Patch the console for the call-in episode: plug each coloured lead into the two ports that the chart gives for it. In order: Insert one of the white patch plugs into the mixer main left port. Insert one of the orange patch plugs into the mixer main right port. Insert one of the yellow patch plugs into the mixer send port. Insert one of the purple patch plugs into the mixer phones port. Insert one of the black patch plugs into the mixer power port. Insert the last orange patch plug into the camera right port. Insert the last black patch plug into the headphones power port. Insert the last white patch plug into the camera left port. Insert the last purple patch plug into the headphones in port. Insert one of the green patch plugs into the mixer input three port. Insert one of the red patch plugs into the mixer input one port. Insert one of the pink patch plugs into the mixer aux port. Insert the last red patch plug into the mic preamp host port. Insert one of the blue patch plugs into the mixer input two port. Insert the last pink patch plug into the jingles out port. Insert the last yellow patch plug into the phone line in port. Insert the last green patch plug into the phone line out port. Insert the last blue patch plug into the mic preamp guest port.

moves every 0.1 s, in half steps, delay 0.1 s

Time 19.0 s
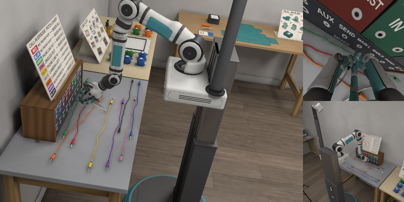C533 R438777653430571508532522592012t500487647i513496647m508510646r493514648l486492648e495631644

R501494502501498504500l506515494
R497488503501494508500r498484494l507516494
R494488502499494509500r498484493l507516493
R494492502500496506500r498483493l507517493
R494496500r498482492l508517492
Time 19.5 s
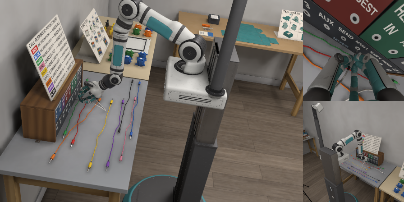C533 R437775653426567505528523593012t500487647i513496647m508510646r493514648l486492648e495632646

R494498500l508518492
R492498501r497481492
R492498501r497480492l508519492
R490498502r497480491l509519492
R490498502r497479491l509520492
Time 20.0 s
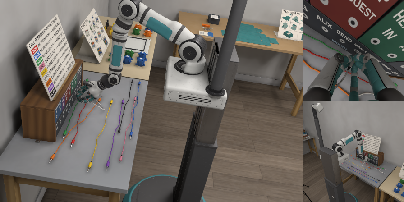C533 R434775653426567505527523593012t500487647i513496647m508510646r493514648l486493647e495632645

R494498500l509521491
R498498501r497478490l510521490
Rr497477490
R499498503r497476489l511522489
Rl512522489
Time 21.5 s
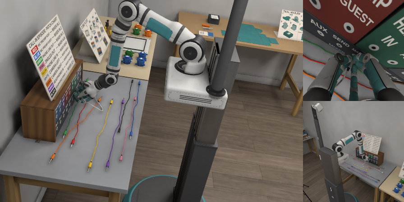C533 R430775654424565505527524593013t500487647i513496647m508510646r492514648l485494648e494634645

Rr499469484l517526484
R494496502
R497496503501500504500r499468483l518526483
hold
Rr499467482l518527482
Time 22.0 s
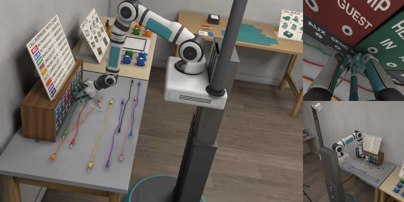C533 R429775654423564506526524594012t500487647i513496647m508510646r492514648l485494648e494635645

Rr500467482l519527482
Rr500466481l519527481
R498498501t500497500i503499500m502503501r498468482l516527482
R501498502t500493499i506498499m504506500r495471482l512526482
R503498501t500490500i509497500m505508501r492475483l508525483
Rt500489500i513496500m506509500r488479484l503524484
R507498502t500492500i517494502m505508500r487480485l501523485
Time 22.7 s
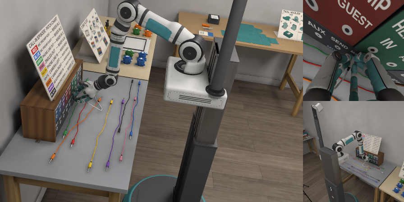C533 R429775654423563506526524594020t500481646i513496644m511515646r491514646l484493646e494635645

R511498500t500495500i520493504m504505500r487481487l500523487
R515500499499500496500i522493505r488481489l501523489
R515502499500500494500i522493506r488482490l501522490
R517502500499502492500i522493506r488482492l501522492
R516504498498502490500i519494505r489483493l501521493
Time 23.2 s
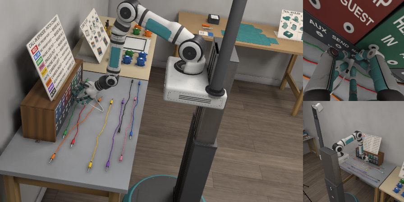C533 R430776654423563506526524594035t500473647i522493643m516522647r485517642l478494642e494635645

R516504498500502487500i518495505r489483495l500521495
R516504498499500485500i517495505r488484496l499521496
R516504498497500486500r487485497l499521497
R515506499i514496504r487486497l497520497
Rr486487498l496520498
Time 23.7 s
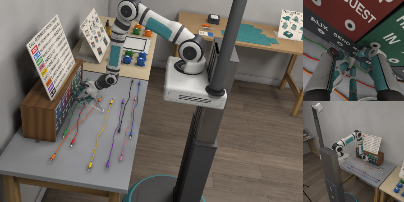C533 R432776654427568506529523593035t500473647i529490647m516522647r486516643l478495643e495633644

R513506500500500494500i511497503r485488498l495519498
Rr485490499l494519499
Ri510498503r484491499l493518499
R516506498t500503500i500501500m498497500r496498501l498505501
R525508499t500507500i493503500m496495500r501498502l502501502
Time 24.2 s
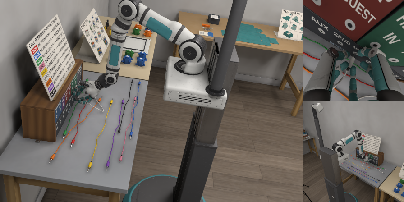C533 R432776654428569506529522593035t500473647i530490648m516522647r485517645l478494645e495632644

R529508498t500510500i488504499m494492500r505496502l506501502
R513498500t500511500i485504499m493491500r502505501l499496501
Rt500511500i486504499m493491500
Rt500505500i493502499m496495500
R500498500t500504500i493502499m497496499
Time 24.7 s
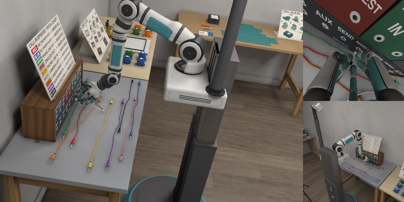C533 R436777653429570506530522593018t500487647i516495648m508512647r486519647l478493647e495632645

Rt500505497i492503495m495493495r506491497l511503496
R496498501t500501500i498501500m499498500r500499500l502500500
R490498502i498501500r502497500l504501500
R484500502t500499501r502498501l503501501
R480500503m501500500r505494501l507502501
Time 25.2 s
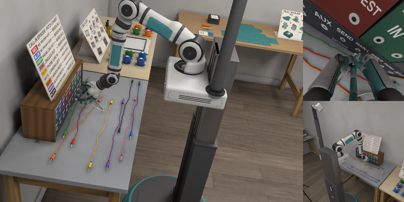C533 R434777653429570506529522593013t500488647i512496647m506509647r488517646l481494646e495632644

R478498504t500502499i496501498m498496498r503495499l503501499
R477496502t500511494i484505490m491486490r507488492l514505491
R482498503t500518489i475508482m485479482r512481484l522509483
R488498502t500516490i478507484m488481485r511483486l521508485
R490498502t500513491i481506486m490481486r510484488l518509487
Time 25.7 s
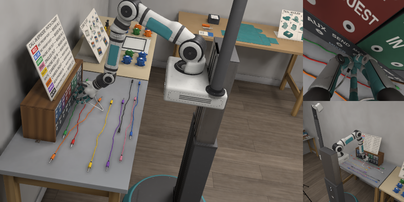C533 R430777654430571506530522593008t500491646i508498645m503509646r490515646l484493646e494633644

Rt500513492i481505486m491480486r511484488
Rt500514491i479505485m490478484r512482486l519511487
Rt500515490i477506483m489476482r513481484l520512485
Rt500516490r514480484l521512485
R494498502t500509495i487504491m494486491r508488492l512507493
R503498501t500501500i499500500m499499500r501499500l501501500
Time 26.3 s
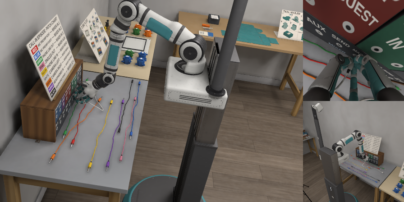C533 R430777654429571506530522593008t500491645i508499645m503509646r490515646l484492645e494633643

R509498501t500499500i501500500m500501500r499500500l499500500
R515498501r499500500
R517498500t500499499i500500499m500500499r499500499l499500499
R517498500i500500499m501500499r499500499
R511498500t500496499i503499499m503503499r497503499l496500499
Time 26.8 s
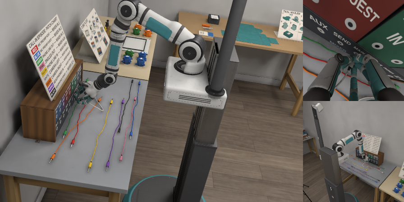C533 R432777653429570506529522593013t500489646i511498646m504511646r489517646l482491646e494633644

R506498500t500490501i510496500m508508500r494507500l490499500
R504498500t500486501i513494501m510510501r492509500l485498500
R504498500t500488501i513494501m509509501r494507501l489498501
Ri508496501m506506501l495500501
Rr500500501l500501501
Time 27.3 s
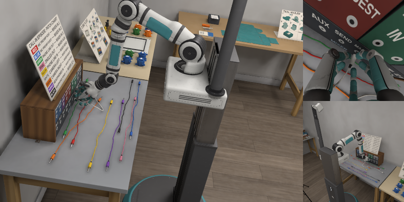C533 R433777653429570506529522593038t500475646i523493646m513521646r482525646l469489646e495632644

Rt500498500l502501500
Rm501500500r502498500l503501500
Rr502498500l503501500
R506498500t500502501i498501501m499497500r502497500
R515498499t500506500i495502500m496494500r503495500l504501500
R519498499t500510500i491503500m494492500r505493500l507502500
Rt500511500i489504500m493491500r506491500l510503500
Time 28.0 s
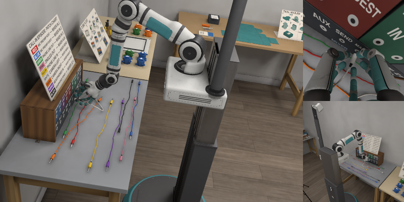C533 R434777653429570506529522593036t500474647i524492647m515520647r484523647l473491646e495632644

R504498500t500511500i489504500m493491500r507490500l511504500
Rt500505500i495502500m497495500r507491500l512504500
Rt500505500i495501499m497496499r504495499l505502500
Rt500501500i498500499m499498499l501500499
R498498501t500505498i492502497m495493497r504494496l506502496
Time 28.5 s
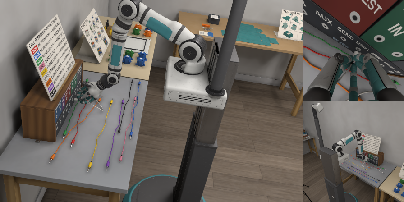C533 R436777653429571506530522593011t500487647i513496647m508511647r492512648l485495648e495632645

R494498500t500508495i487504493m492489493r507489492l512504493
R490498502t500508495
R485498501t500508495i487504492m493489492r508488492l513505493
R480498503t500509495i485505491m492487491r510486491l515506492
R475498503t500511494i483506489m490485489r512484488l518507489
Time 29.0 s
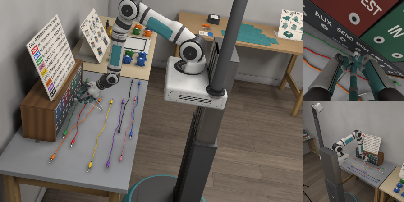C533 R435777653430571506530522593006t500490645i509497646m504508646r492511647l486494646e495632644

R472498504t500512493i483506488m491484488r512483487l519507488
R470498505t500508495i487503491m494487491r509486490l513507491
R470500505t500503499i492501496m498492496r506491495l507505496
R477498502t500502499i494500497m499494497r505493496l505505497
hold
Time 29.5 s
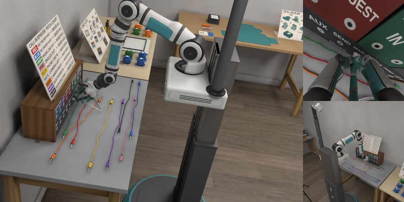C533 R431777654430571506530522593004t500492645i509498645m503508645r492511646l488493646e494633644

hold
hold
R490500502t500501499i495501497m499495497r505493496l505504497
R494500502t500494500i503498499m504502499r500500497l499502498
R496500501t500486501i512495501m510510501r495507499l490499500
R498500501t500483501i516494501m512514501r492510500l487498501
